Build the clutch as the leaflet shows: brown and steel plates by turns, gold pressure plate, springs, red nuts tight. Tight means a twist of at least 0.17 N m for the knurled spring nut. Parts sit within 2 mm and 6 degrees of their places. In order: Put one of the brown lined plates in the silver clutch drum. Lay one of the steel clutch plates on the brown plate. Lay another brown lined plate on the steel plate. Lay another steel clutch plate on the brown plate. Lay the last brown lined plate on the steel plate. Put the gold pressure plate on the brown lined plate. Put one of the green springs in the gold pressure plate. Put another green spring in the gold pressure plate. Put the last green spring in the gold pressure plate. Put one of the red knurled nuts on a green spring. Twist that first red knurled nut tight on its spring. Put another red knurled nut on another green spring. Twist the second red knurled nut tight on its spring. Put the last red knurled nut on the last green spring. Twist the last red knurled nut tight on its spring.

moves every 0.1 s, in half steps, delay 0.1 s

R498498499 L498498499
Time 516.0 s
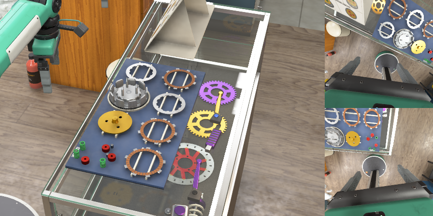C541 R434710526500600500499500400110e397669442 L459721647500600501499501400110e396678714

B502503500
B506512500
B512524500
B518536500
B523545500
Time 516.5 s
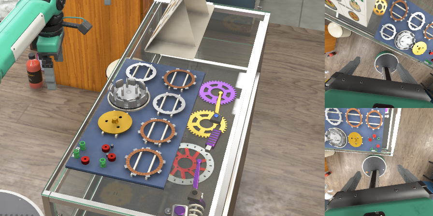C541 R438710534500600501499501400110e402669452 L463720655500600501499501400110e401678723

B526552500
B528555500
B528555500
R493498496 L493496496 B527552500
B524548500
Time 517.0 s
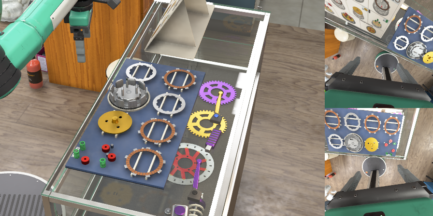C541 R453710564499600500499500400110e416669480 L479721685500600501499501400110e415678752

B520540500
B515530501
B509518501
hold
hold
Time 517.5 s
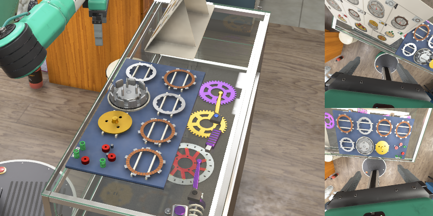C541 R460710579499600500499500400110e423669493 L486721699499600500500500400110e422678766

hold
hold
hold
hold
hold
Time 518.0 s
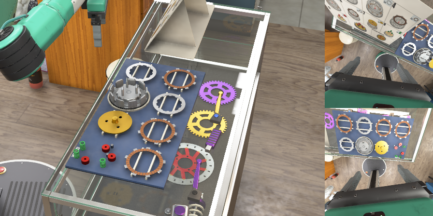C541 R460710578499600500499500400110e423669494 L485721699499600501500501400110e422678766

hold
R498504492500502500460
R505512487501502498460
R512524479501502498460
R518536469500502500478
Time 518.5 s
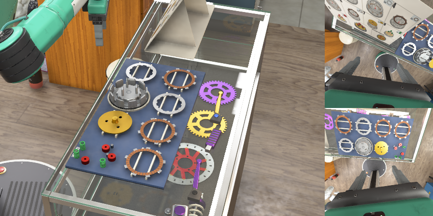C541 R462713575500600500498500400068e422671492 L485721698500600501500501400110e422678766

R525550456500502500500
R531562446
R534570436500502500500e480540470
R536574433498504499500
R538576432
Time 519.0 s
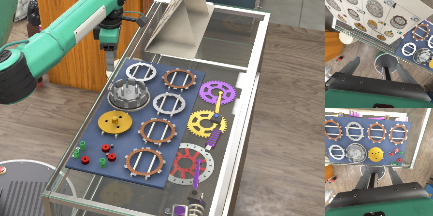C541 R471730561500600500495500400056e418681484 L485721698500600501500501400110e422678766

R538578432
R538578432501502498500
R538578432501504498500
R538578432498504499500e495528493
R537578434e497526494
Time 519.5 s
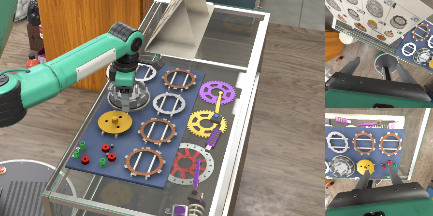C541 R482752542500600500493500400056e414692479 L485721698500600501500501400110e422678766

R537576438498502499500e503524499
R533576445
R527572456501502498500
R520564465501504498500
R511552476
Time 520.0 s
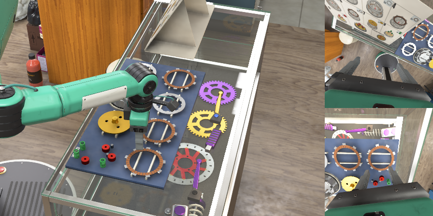C541 R491772529500600501490501400056e414699479 L485721698500600501500501400110e422678766

R505540487498502499500
R502526497
R499516502
R497504501501502498500
hold
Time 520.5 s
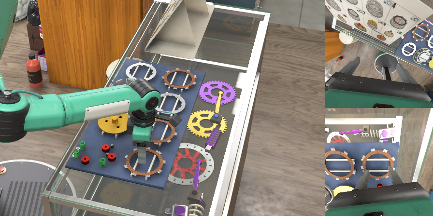C541 R492779527500600500489500401056e415702479 L485721698500600501500501400110e422678766

R498498499
hold
hold
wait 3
R497496501
R496496502
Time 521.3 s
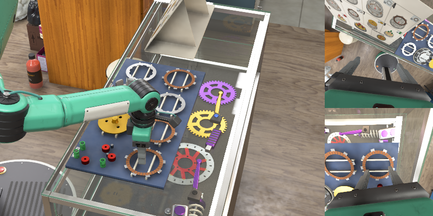C541 R492779527500600500489501401056e415702479 L485721698500600501500501400110e422678766

R496496502
hold
hold
hold
R499504502
R499510502
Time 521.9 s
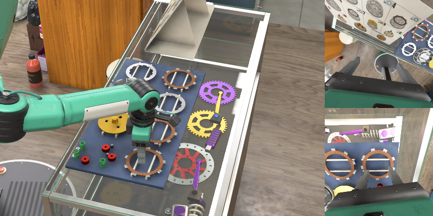C541 R492779527500600501489501401056e415702479 L485721698500600501500501400110e422678766

R498518503
R498524503
R499524502
R500520500
R497516501
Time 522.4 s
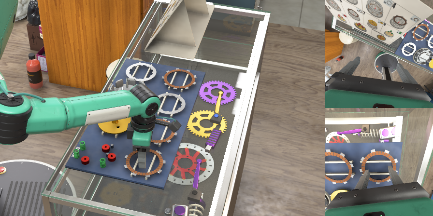C541 R492785527500600500489500401056e416704480 L485721698500600501500501400110e422678766

R497512501e510500506
R499506502
R499502502498500499515
hold
R497498501
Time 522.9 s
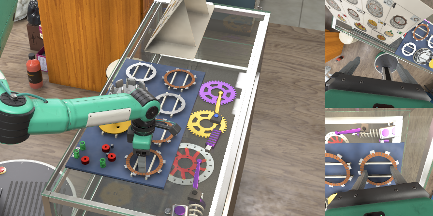C541 R493788528500600500489500401068e417704480 L485721698500600501500501400110e422678766

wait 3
R496488502
R496474507
R494454522500502500500
R493438542500506500500
R487432568500508500500
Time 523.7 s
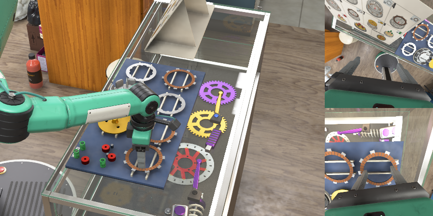C541 R492781531500600500487500401068e417701480 L485721698500600501500501400110e422678766

R481438586500508500500e529476521
R479458598500508500500e539478529
R479476603502508501500e549482539
R478490605502508501500
R477498606500508500500
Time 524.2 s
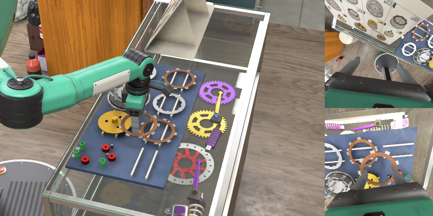C541 R487770552500600500481500402068e424697486 L485721698500600501500501400110e422678766

R477500606500508500500
R477500606502508501500
R477500606503508499500
R478500605501508498500e557498569
R479500598500508500500e553494569
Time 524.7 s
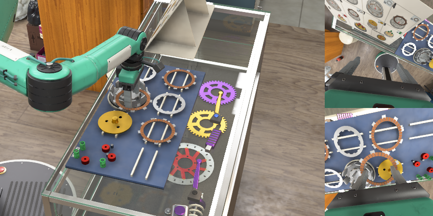C541 R482770581500600500473500404068e439696500 L485721698500600501500501400110e422678766

R481500590502508501500e547496568
R483502571502508501500
R488500550501508498500
R491500527501506498500
R494498510502504501500
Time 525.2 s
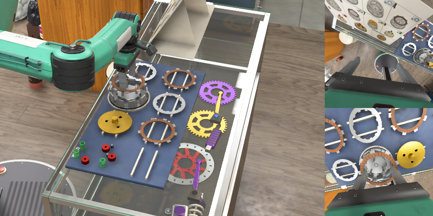C541 R477771603500600499465500406068e450695517 L485721698500600501500501400110e422678766

R497498501
hold
hold
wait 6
R498498496
hold
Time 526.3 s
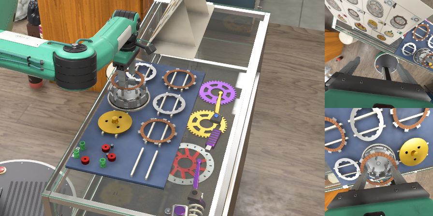C541 R477771604500600500464500407068e450695517 L485721698500600501500501400110e422678766

hold
hold
R500508500500502500500
R501518498500504500500
R501528498
R500532500501502498500
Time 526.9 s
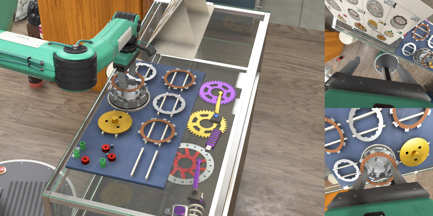C541 R477773604499600500463500407068e450697517 L485721698500600501500501400110e422678766

R498534499
R497532498
R498526499
R498518499
R499508497
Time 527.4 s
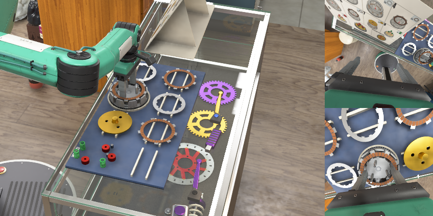C541 R478782604500600500462500408068e451702518 L485721698500600501500501400110e422678766

R499504497
hold
hold
R497498498500500500490
R497498498500500500490
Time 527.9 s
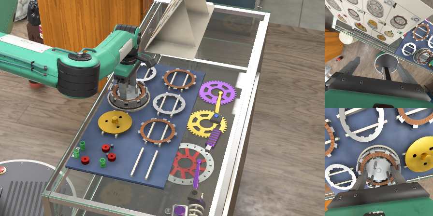C541 R478783604500600500462500408068e451702518 L485721698500600501500501400110e422678766

hold
hold
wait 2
R498490499
R498476499500500500503
R498458499
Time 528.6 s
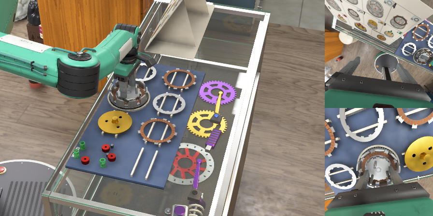C541 R478782604500600500462500408060e451702518 L485721698500600501500501400110e422678766

R498446499
R497444501e497466498
R499448506500498500489
R503466520498492499500
R507484536500484500500
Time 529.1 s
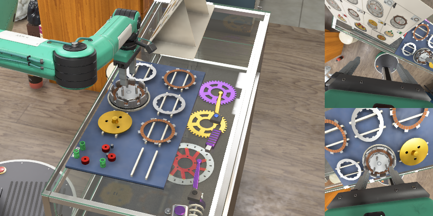C541 R478768606500600500464500407050e451694519 L485721698500600501500501400110e422678766

R513500558500480500500
R518510574500478500500
R520524587500478500500
R520536591500478500500
R518544582501478498500
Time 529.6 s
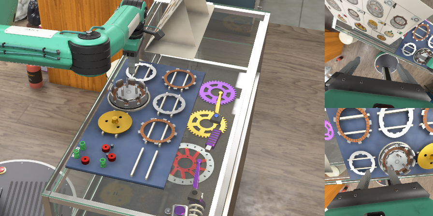C541 R482772624500600500481499402050e457697534 L485721698500600501500501400110e422678766

R514544565501480498500
R509534542501484498500
R505520524501488498500
R501508510
hold
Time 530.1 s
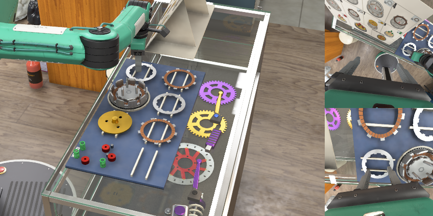C541 R486781637500600499497499400050e461704550 L485721698500600501500501400110e422678766

hold
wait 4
R501502498
R504508498
R504516498500502500500
R504520498500504500500
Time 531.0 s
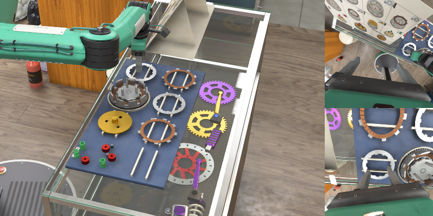C541 R487782638500600500496500400050e462705551 L485721698500600501500501400110e422678766

R501520498
R499518497
R499514497
R499510497e500502504
Le504500498
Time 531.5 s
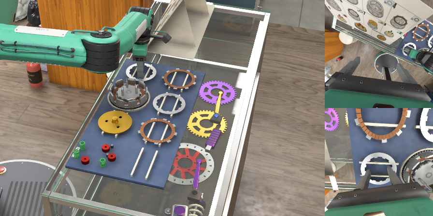C541 R487787638500600500495500400050e462708552 L485721698500600501500501400110e422678766

R497502498501500498512
hold
hold
hold
R498498499
